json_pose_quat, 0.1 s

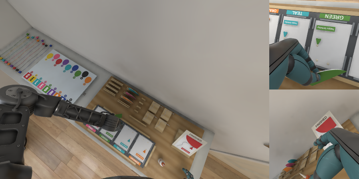R -23 -251 145, 63 76 -13, 77 -64 -1, 96, tips 16 -12 123, 24 106 124, 6 106 126, -10 40 66. L 291 135 90, 62 12 -78, 73 29 62, 0, tips 15 -38 125, 17 -52 126, 7 -44 68, -10 -41 61. Base. Head 3 69. Camera 216 3 874, 36 2 -93, 4 -100 0
{"right": {"position": [-0.023, -0.251, 0.145], "rotation": [0.283, -0.684, -0.315, -0.594], "gripper": 0.096, "thumb": [0.016, -0.012, 0.123], "index": [0.024, 0.106, 0.124], "middle": [0.006, 0.106, 0.126], "ring": [-0.010, 0.040, 0.066]}, "left": {"position": [0.291, 0.135, 0.090], "rotation": [0.230, 0.546, 0.768, 0.243], "gripper": 0.000, "thumb": [0.015, -0.038, 0.125], "index": [0.017, -0.052, 0.126], "middle": [0.007, -0.044, 0.068], "ring": [-0.010, -0.041, 0.061]}, "base": [0.000, 0.000, 0.000], "head": [0.045, 1.201]}

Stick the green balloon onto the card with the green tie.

{"right": {"thumb": [0.015, -0.012, 0.123], "middle": [0.006, 0.106, 0.125], "ring": [-0.010, 0.040, 0.065]}, "left": {"position": [0.271, 0.144, 0.085], "rotation": [0.307, 0.664, 0.637, 0.242], "thumb": [0.015, -0.042, 0.123], "index": [0.018, -0.046, 0.124], "middle": [0.007, -0.044, 0.069]}, "head": [0.043, 1.201]}
